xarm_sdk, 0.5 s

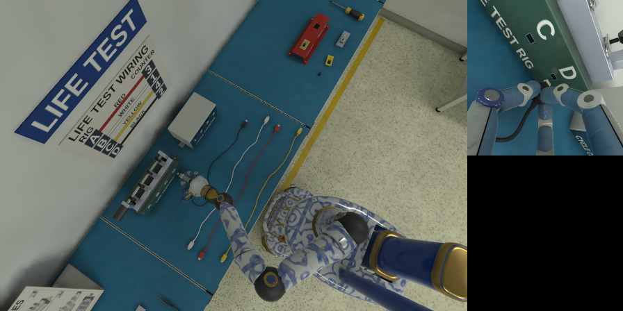R 713 103 47, 88 -7 -48, 17 -88 44, 6, tips 0 -15 146, 2 1 141, -13 8 146. Base. Camera 439 149 1139, 11 -21 -97, -89 -46 0
arm.set_servo_cartesian([713.4, 103.3, 46.8, 137.3, -49.6, 46.0])
arm.set_gripper_position(33)
arm.move_thumb(0.0, -14.5, 146.1)
arm.move_index(2.3, 1.2, 140.7)
arm.move_middle(-13.1, 7.7, 146.0)
base.move(0.0, 0.0, 0.0)

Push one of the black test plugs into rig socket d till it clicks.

arm.set_servo_cartesian([723.4, 101.7, 50.0, 135.8, -50.7, 47.3])
arm.set_gripper_position(0)
arm.move_thumb(-1.0, 1.5, 138.0)
arm.move_index(1.2, 0.3, 140.2)
arm.move_middle(2.0, -11.1, 133.0)
base.move(0.1, 0.1, 0.0)
